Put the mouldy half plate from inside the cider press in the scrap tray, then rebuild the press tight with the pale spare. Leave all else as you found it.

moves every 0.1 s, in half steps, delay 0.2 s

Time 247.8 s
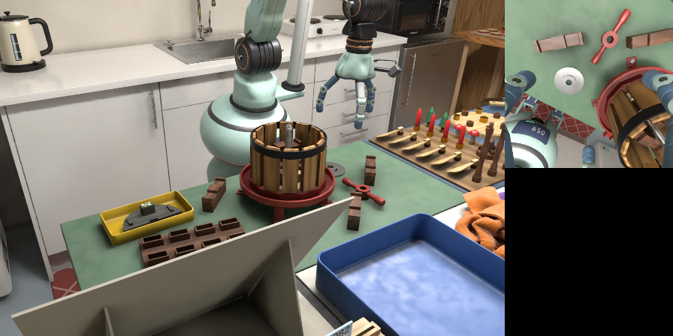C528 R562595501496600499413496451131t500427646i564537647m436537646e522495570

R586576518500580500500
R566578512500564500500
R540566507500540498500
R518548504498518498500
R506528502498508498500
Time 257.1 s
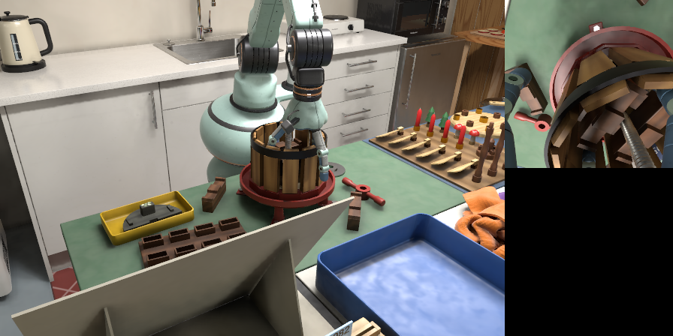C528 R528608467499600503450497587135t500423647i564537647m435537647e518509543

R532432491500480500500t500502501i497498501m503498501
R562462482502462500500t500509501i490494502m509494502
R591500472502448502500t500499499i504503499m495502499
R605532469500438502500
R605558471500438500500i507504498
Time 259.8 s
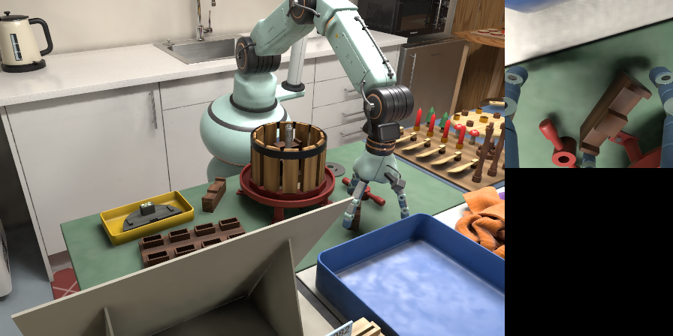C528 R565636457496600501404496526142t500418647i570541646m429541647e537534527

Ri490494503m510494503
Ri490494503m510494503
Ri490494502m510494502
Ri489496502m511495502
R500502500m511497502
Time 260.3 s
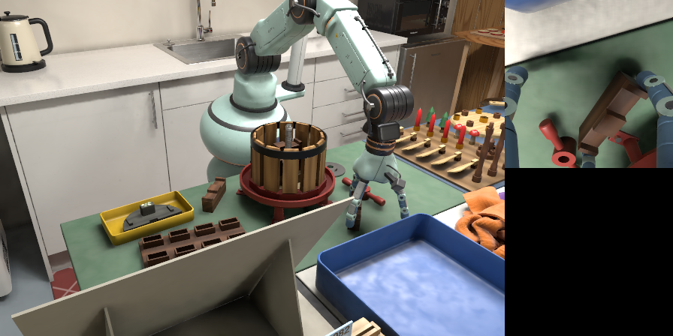C528 R565636457496600501404496526132t500418647i560533651m438535650e537534527

Rm510499502
hold
hold
R500478500
R500450500500498500500
R498418502
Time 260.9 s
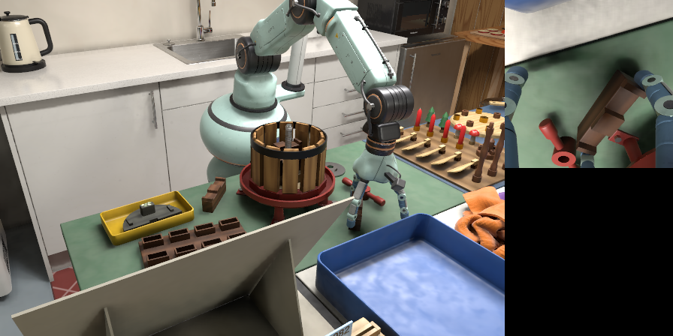C528 R565635457496600501404496526130t500418647i559532651m439532651e537534527

R496396502500498500500
R492384506500494500500
R488382510500490500500
R478382517500486500500
R467388527502480500500
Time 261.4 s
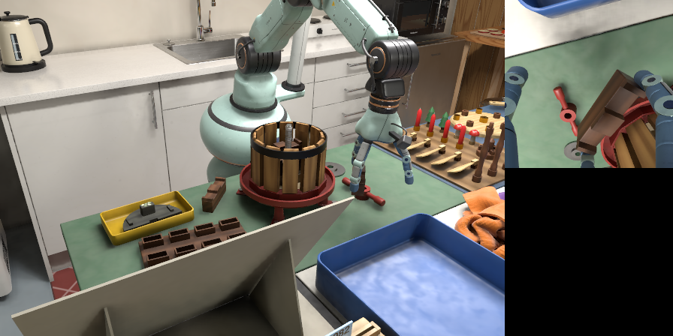C528 R564610458496600501403496522130t500418647i559532651m439533651e534524533

R453402541502470502500
R439422554502458502500
R422450566500448500500
R414482574500444500500
R416510572502446502500
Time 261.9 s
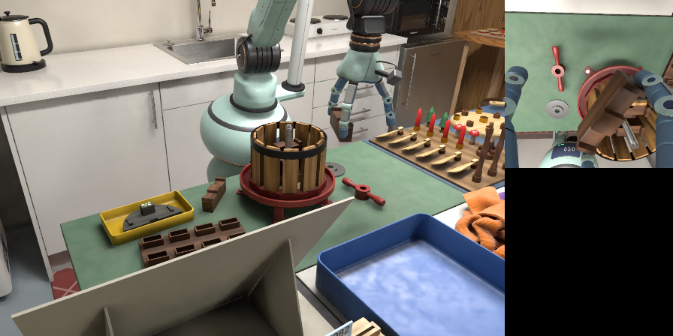C528 R551584469496600499400496494130t500418647i559532651m439533651e526508547

R428526562502452502500
R449528545502464500500
R467522527502478500500
R484512514502490502500
hold
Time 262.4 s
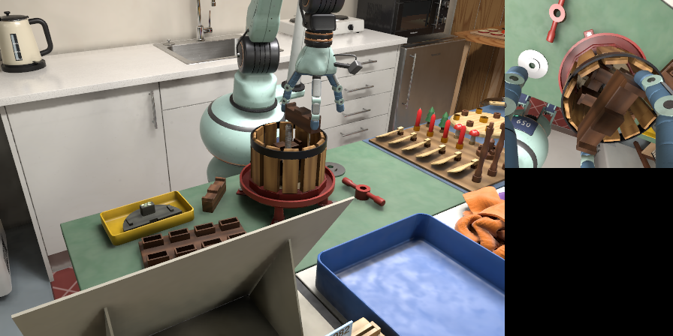C528 R533588485497600498412496453130t500418647i559532651m439533651e517496565

hold
hold
R500526498
R502550496500502500500
R504554498
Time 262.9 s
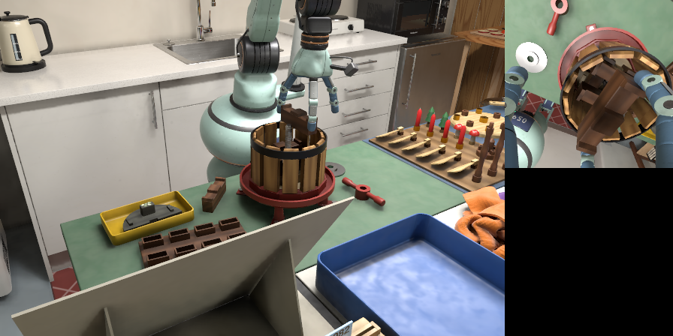C528 R531589486496600498413496450130t500418647i559532651m439533651e517496566

R504544500
R502526502
hold
R500500500
hold
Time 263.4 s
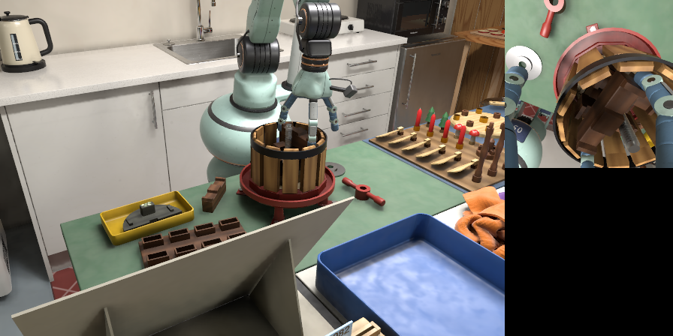C528 R532600486496600498413496451130t500418647i559532651m439533651e518498562

hold
R502504500
R502508502
R502510502
R500510500
R500510500
R500510500
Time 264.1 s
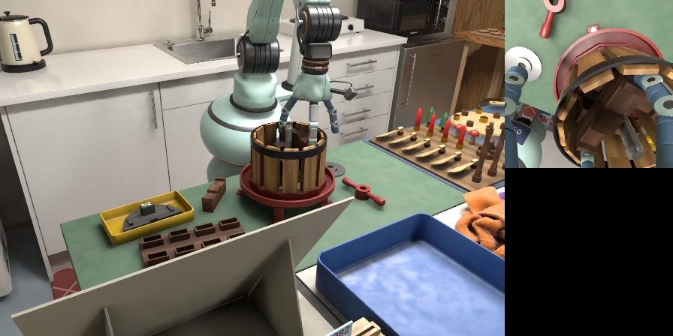C528 R532602486496600498413496451130t500418647i559532651m439533651e518498561

R500500500
hold
hold
hold
hold
hold
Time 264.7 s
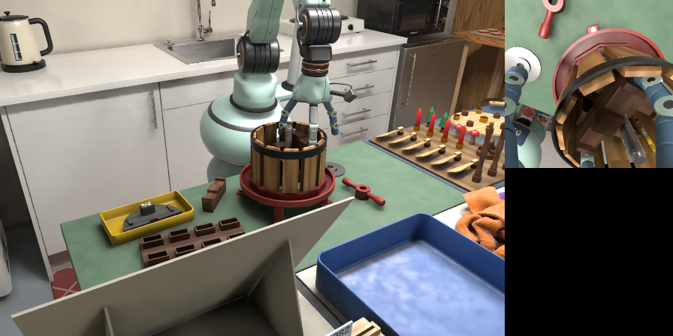C528 R532603486496600498413496451130t500418647i559531651m439533651e518498561

Ri503502500m498502500
hold
Rm498501500
Ri503502500m497501500
Ri503502498m498501498
Ri503503498m497503498
Ri503504498m497504498
Ri503504498m497503498
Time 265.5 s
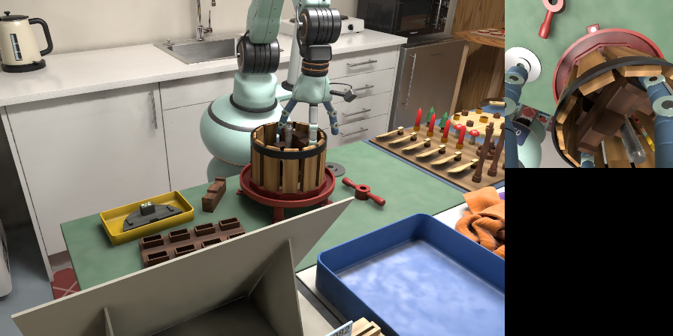C528 R532603486496600498413496451137t500418647i564534651m435535650e518498561

Ri503503497m497503497
Ri503503497m497502497
Rm499501498
Ri503503497m502499500
R500496500t500505500i497498500m504498500
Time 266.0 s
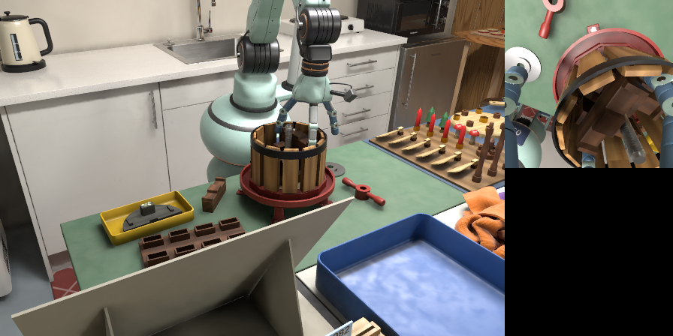C528 R532603486496600498413496451142t500418647i566538648m432539647e518498561

R500474500
R498446500500498498500t500505500
R488420500500488498500t500504500
R474406497500474500500i500499500
R448416493500444500500t500503501i494496502m506496502
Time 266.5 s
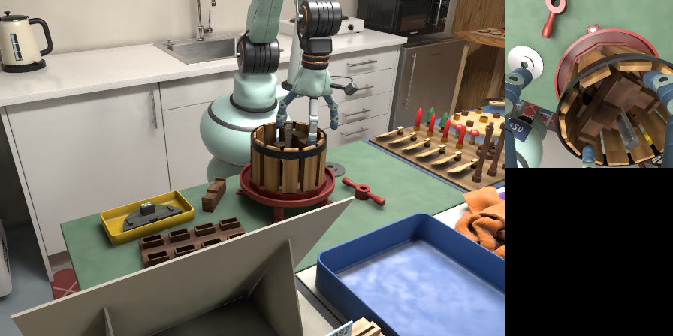C528 R532599486496600498413496451135t500422647i564538647m436537647e517497563

R420434490500416500500t500501500i500500499m501500500
R406456490500404500500t500504500i495497501m506497501
R406474490500400502500t500500499i502501499m498501499
R406492490500398502500i502501499m497501499
R406504490500398502500i503502499m496502499
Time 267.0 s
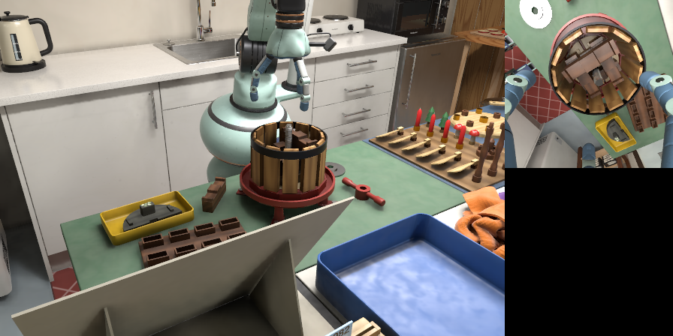C528 R516577484499600496456496410127t500427647i561535647m439535647e513494570

R406518488500398502500
R404532490500398502500
R406552490500398500500
R410572490500402500500
R422592492500414502500
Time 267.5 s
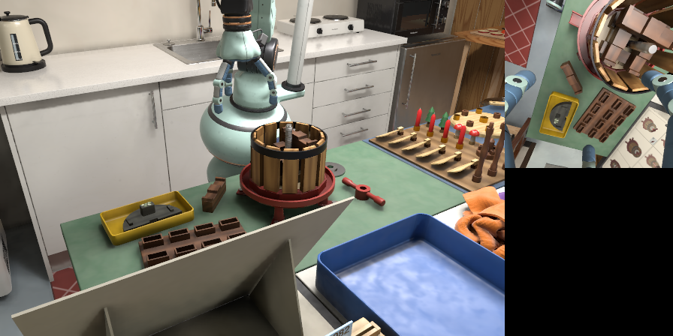C528 R490579481502600496549495413131t500426647i563536647m437536647e507495565

R436608492500430502500
R456614495500450502500
R474612497500468502500
R488590500498484502500
R496562500498494500500
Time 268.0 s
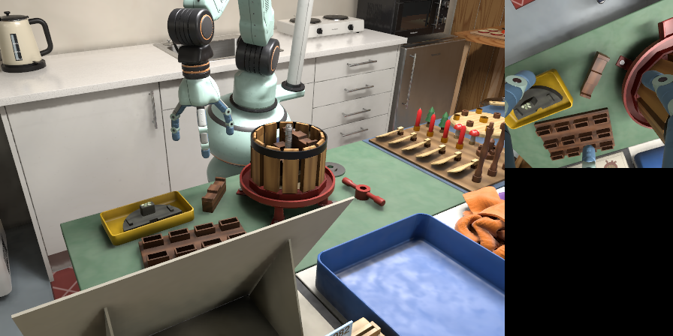C528 R470605479505600499594495467131t500426647i563537647m437536647e497503550

R500530500
hold
R502500502500500502500
hold
hold
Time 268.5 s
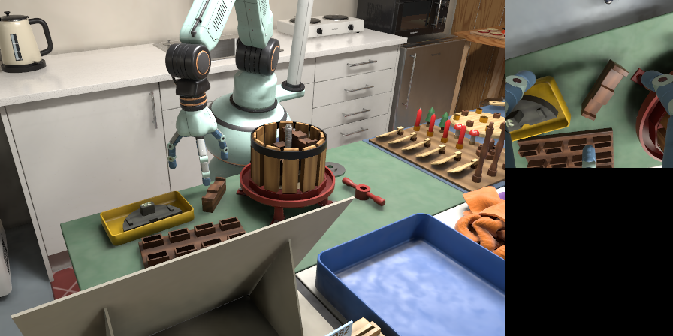C528 R468619479505600499597495474131t500426647i563537647m437536647e494507544

R500522500t500495500i505503500m495503500
R500546500t500492500i508504500m492505500
R500560500
R500564500i503502500m497502500
R500550500
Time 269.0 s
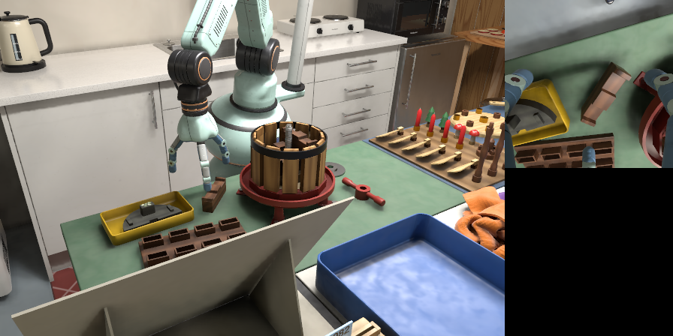C528 R469624479504600499597496474141t500422647i568539646m432539647e494509542

R500534502
R500516502
hold
hold
Ri498499500m501499500
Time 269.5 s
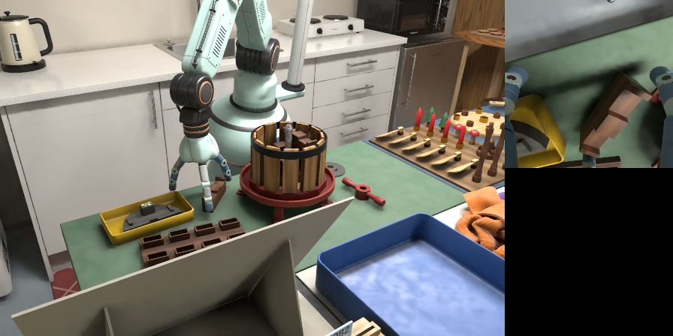C528 R469636479504600499597496474142t500418647i571541646m429541646e492514537

Ri490494504m510494504
hold
Ri490494503m510494503
Ri490494503m510494503
Ri490494502m510494502
Ri489495502m511495502
hold
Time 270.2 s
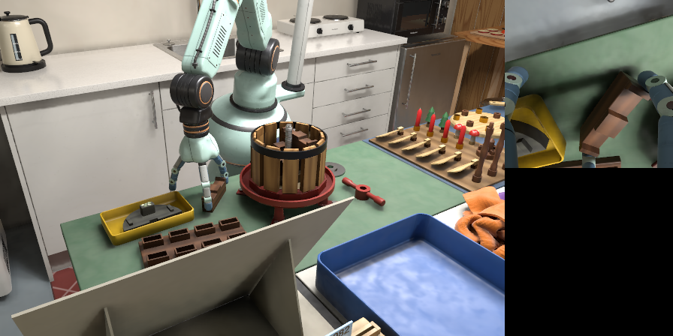C528 R469636479504600499597496474133t500418647i561535650m438535650e492514537

Ri490498502m510498502
Rm510499502
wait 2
R500474500
R502444498500498500500
R504412498
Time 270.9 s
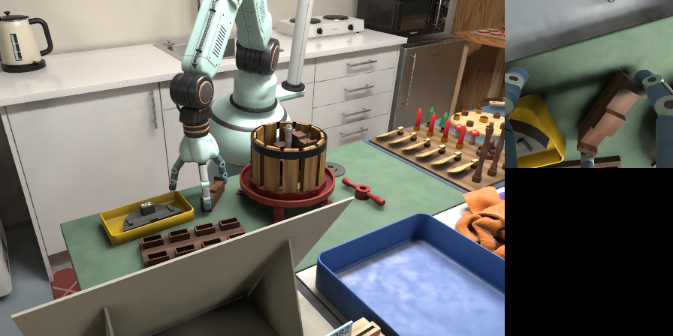C528 R469636479504600499597496474129t500418647i560532651m440532651e492514537

R508388498500494500500
R520376497500488500500
R534376493500482500500
R552386491502472500500
R570398488502460498500
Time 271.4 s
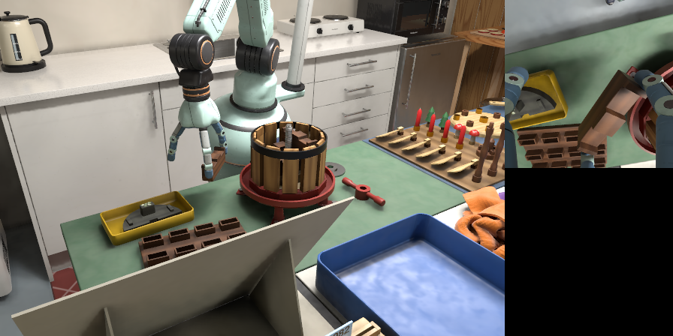C528 R471611479504600499598496479129t500418647i560532651m440532651e497504548

R590416484500450498500
R604436483500442500500
R608468483500440500500
R602498485500444498500
R572520490502460498500
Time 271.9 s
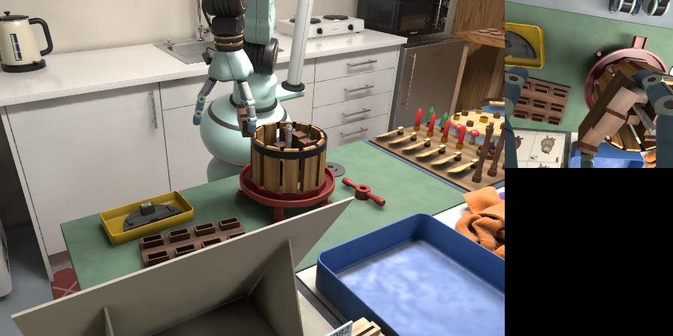C528 R492585475503600501598496519129t500418647i560532651m440532651e506499557

R540530493500476498500
R516522496
R504508500500498498500
hold
hold
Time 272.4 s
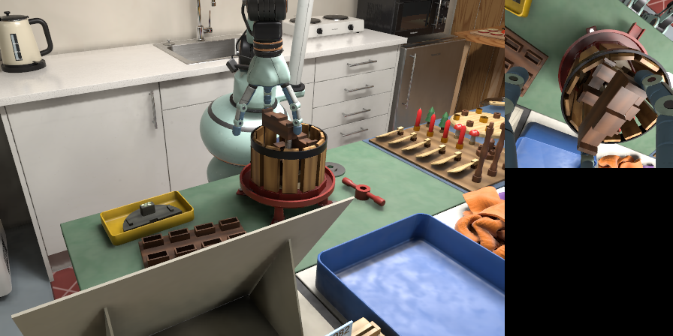C528 R509589473503600502587496550129t500418647i560532651m440532651e510501554

R500524498
R500548498500502500500
R498554498
R496546498
R496526498
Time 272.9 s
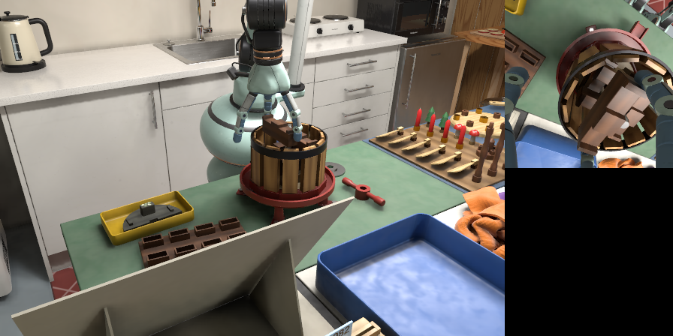C528 R509594473504600502587495550129t500418647i560532651m440532651e510502552

R498508500
hold
hold
R500500500
R498504500
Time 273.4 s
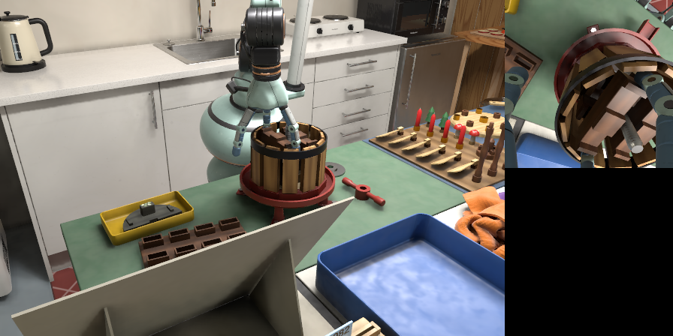C528 R508600472504600502587495549129t500418647i560532651m440532651e510503550

R498508498
R498510498
R500510500
R500512502
R500510500
R500498500
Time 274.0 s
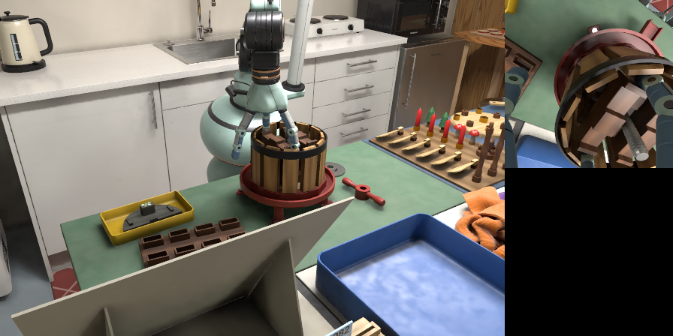C528 R508602472504600502587495549129t500418647i560532651m440532651e510504549

hold
hold
hold
hold
hold
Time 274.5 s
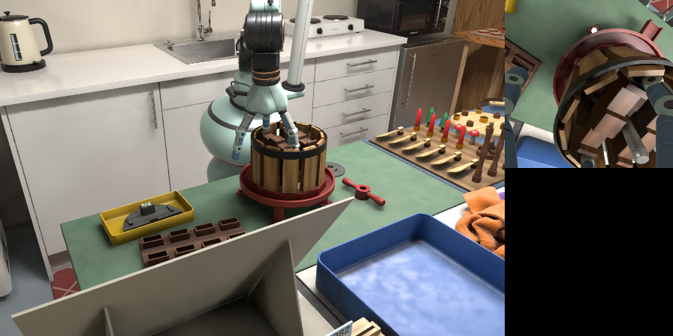C528 R508603472504600502587495549129t500418647i560532651m440532651e510504549

Ri503502500m497502500
Rm498501500
Rm498501500
Ri503502500m498501500
Ri502502498m498502498
Ri503504498m497503498
Ri503504498m497504498
Ri503503498m497503498
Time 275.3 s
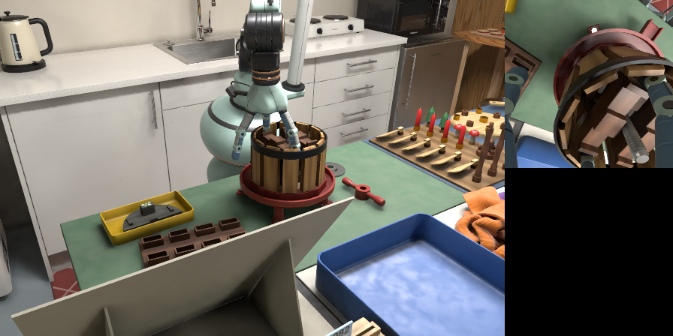C528 R508603472504600502587495549136t500418647i564535650m436534650e510504549

Ri503503497m497503497
Ri503502497m497502497
Ri501501498m499501498
Ri500500499m502499500
R500498500t500506500i496498500m504498500
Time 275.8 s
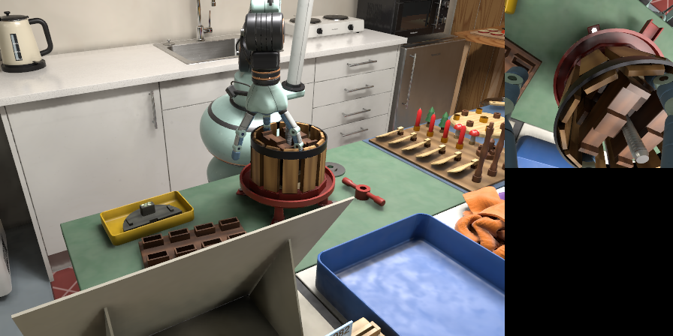C528 R508603472504600502587495549142t500418647i568539647m432539647e510504549

R500482500
R500466500t500505500
R500462500t500502500m501500500
R500468500t500504502i493496502m507496502
R500480500t500502500i499500500m500501500
Rt500503500i495497501m505497501
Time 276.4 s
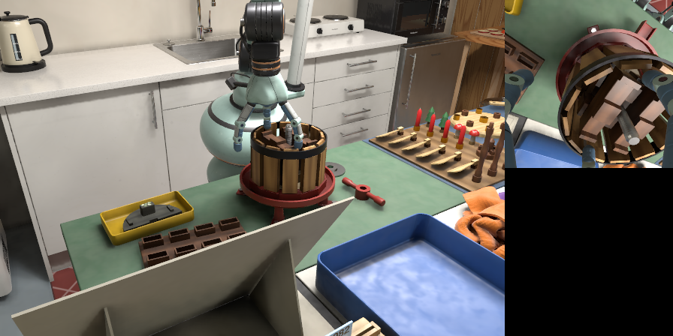C528 R508597472504600502587496549132t500424647i564537647m436536646e510503551

Rt500500499i503502499m497502499
hold
R502498500500502500500t500505499i497498499m503498499
R512488510500512502500t500512500i491495500m509494500
R523476525500524502500t500512500i490494500m510494500
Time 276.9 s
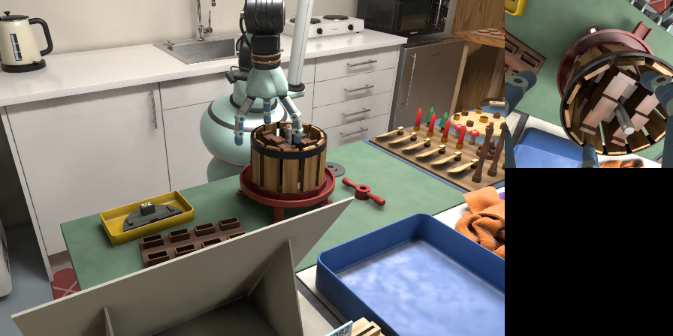C528 R508594472504600502587495549129t500427647i562536647m438536647e510502552

R541462541498540500500t500510500i490494500m510494500
R557452555498554502500i490494500m510494500
R570450568500568502500t500504500i490494500m510494500
R578454574502576502500t500505500i490494500m510494500
R582466580502582502500t500507500i490494500m510494500
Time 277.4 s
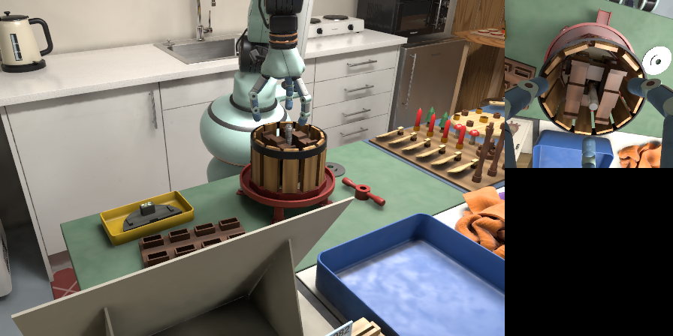C528 R519585482503600500599497516096t500442647i548528647m452527647e513497563

R584482582502584500500t500508500i490494500m511494500
R584508580502582500500t500509500i490494500m510494500
R580534576502578500500t500511500i495497500m505498500
R568564566502566500500t500512500i495498500m504498500
R553588551502552500500t500505500i498499500
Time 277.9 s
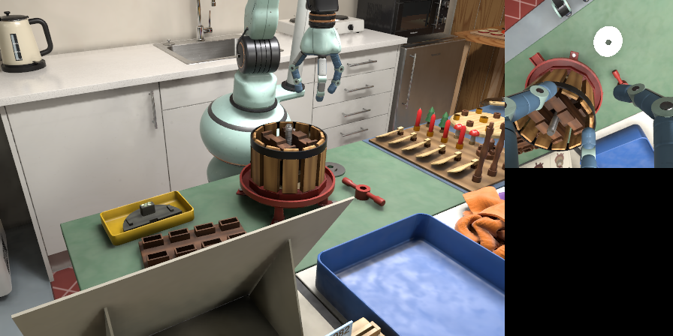C528 R541581504501600499582499442067t500452647i534519647m467519647e514491581

R539606537502538500500t500503499i492495498m508495498
R527614525502528498500t500504500i499499500m501499500
R516612516502516498500t500506499i494496498m506497498
R508606510500510500500t500504501i503502501m497502501
R504582506t500501500
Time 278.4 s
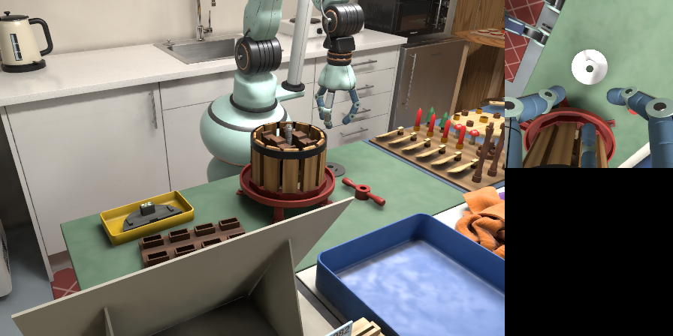C528 R553608515500600500553500415052t500463646i528516646m472516646e518492577

R502554504
R500528502500500498500
hold
hold
hold
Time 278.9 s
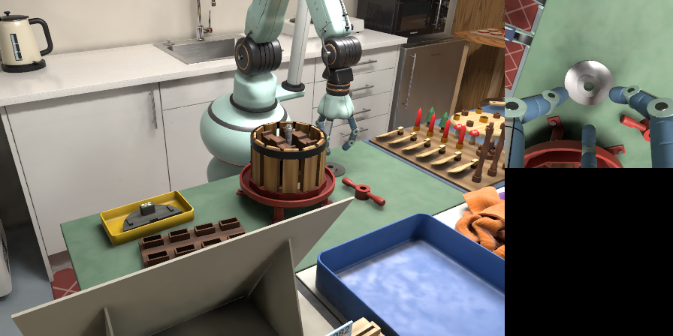C528 R553624516500600500550500413054t500465646i530518647m470518647e524497567

R500520502
R500542502
R500554502
R500556502
R500546502
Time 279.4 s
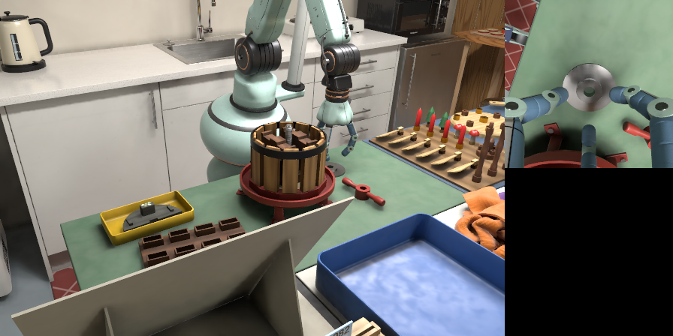C528 R553630517500600500550500413055t500465646i531518647m470518647e526499564

R500530500
R500514500
hold
hold
Rt500506500i495497500m505497500
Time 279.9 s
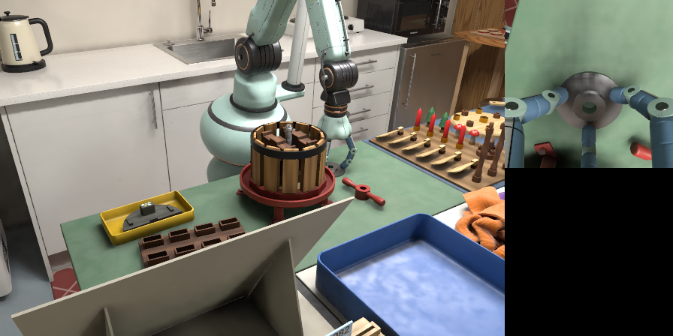C528 R554638517500600500550500413055t500465646i530518647m470518647e530503557

Rt500512500i489494500m511494500
Rt500512500
Rt500511500i490494500m510494500
Rt500506498i492495497m508495497
Rt500515493i480488489m520488489
Rt500520489i474485483m526484483
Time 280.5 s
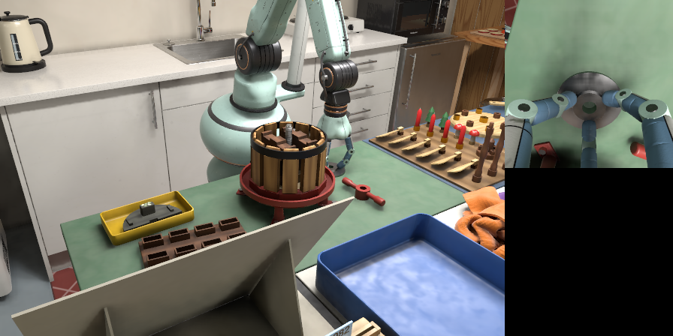C528 R553638517500600500550500413035t500476647i522513647m477513647e530503557

Rt500516492i479488488m522487487
R500508502t500509496i485492492m516491492
Rt500510495i484491491m517491491
R500504502i483491490m518490490
R500482502t500512494i482490489m519490489
R498452500i481490489m520489489
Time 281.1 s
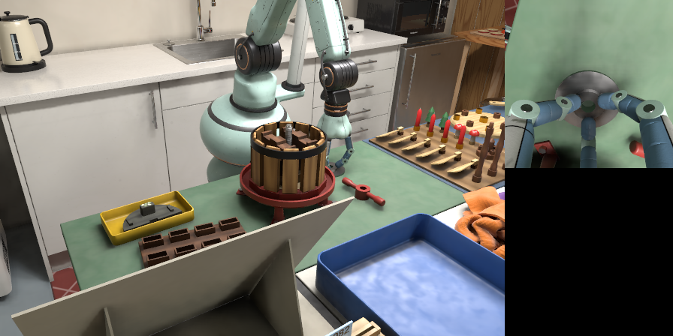C528 R554638517500600500550500413025t500481644i518510645m481510645e530503558

R498416496500498500500t500513493i480489488m521489488
R496392494500496500500t500514492i479489487m522488487
R488380488500492500500t500515492i478488486m523488486
R481378477500488500500
R469384463500480500500t500517491i476487485m524487484
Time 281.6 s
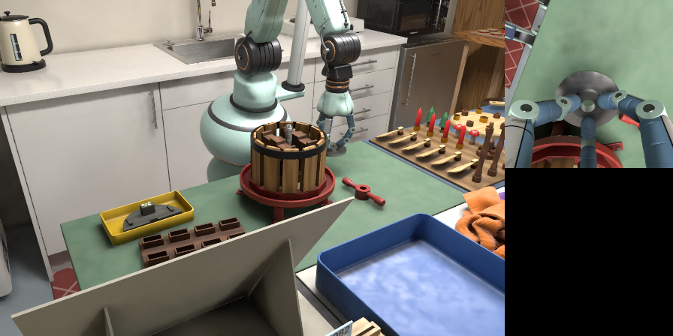C528 R553619516500600500552500415025t500481644i518509645m481510645e523496568

R459392451500472500500i475487484m525486484
R448404439500464502500t500518490i475486483m526486483
R440420430500458502500t500519490i474486482m527485482
R430438418500454500500t500520489i473485481m528485481
R424456412500450500500
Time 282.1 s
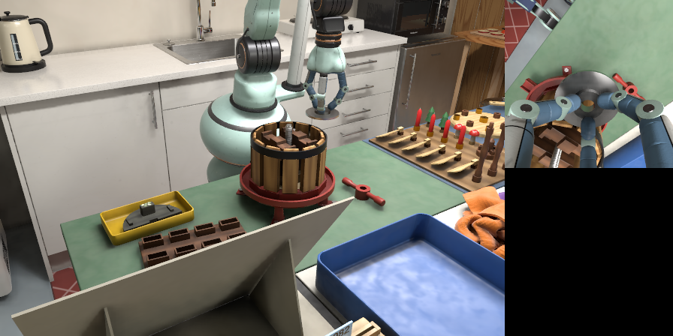C528 R542589504500600500572500431025t500481644i518509645m481510645e515492579

R424480414500448502500
R432502422500454502500
R451518445500468502500
R473528467498480502500
R488520486
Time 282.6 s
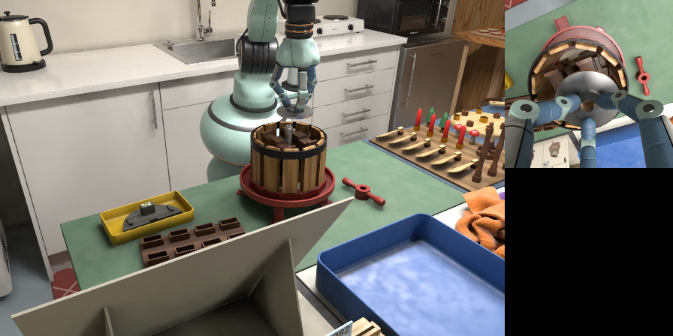C528 R523582482501600501595500468025t500481644i518509645m481510645e514496566

hold
R500498502500500500500
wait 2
R500500500
R502504500
R502508498
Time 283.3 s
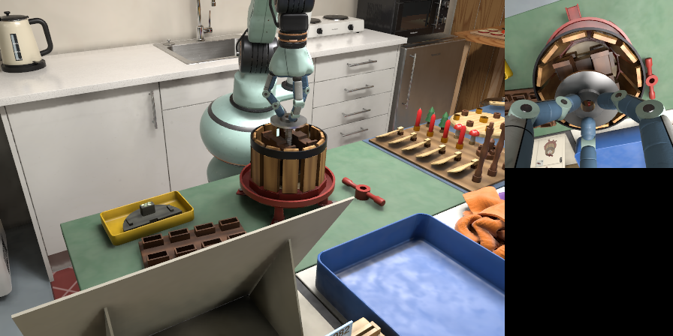C528 R520586479500600500597500474025t500481644i518509645m481510645e514497561

R502510498
R502508500
R500508500
R500510500
R500510500
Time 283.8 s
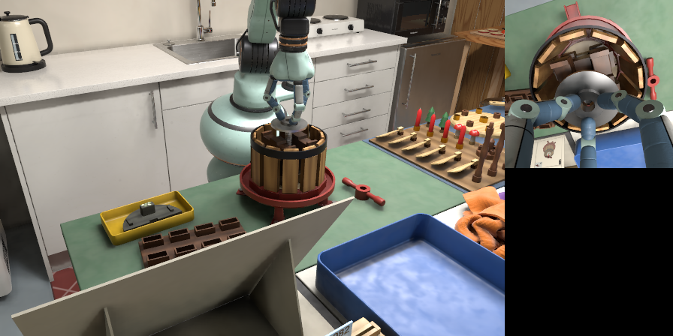C528 R521588479500600500597500474025t500481644i518509645m481510645e514498561

R500510500
R500510500
R500510500
R500508500
R500508500
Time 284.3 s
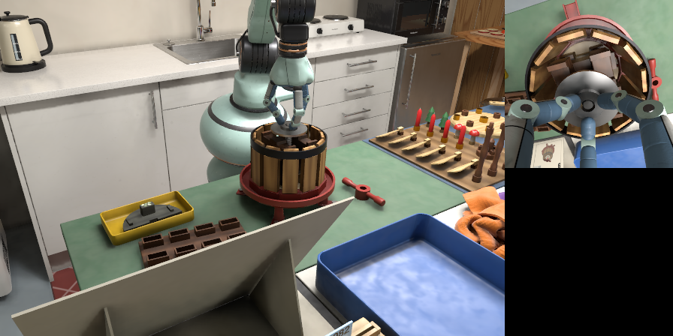C528 R521591479500600500597500474025t500481644i518509645m482510645e514498560

R500508500
R500508500
R500510500
R500510500
R500508500
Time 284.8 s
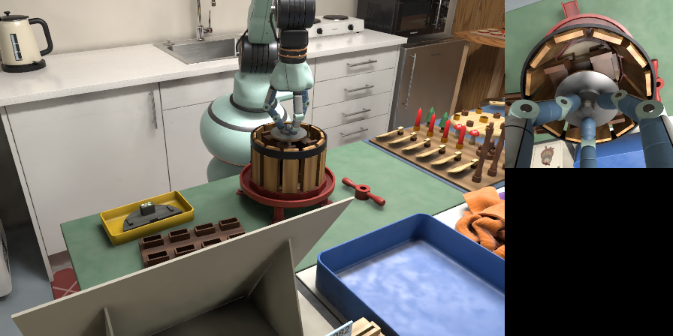C528 R521594479500600500597500474025t500481644i518509645m481510645e514499559

R500498500
hold
hold
hold
hold
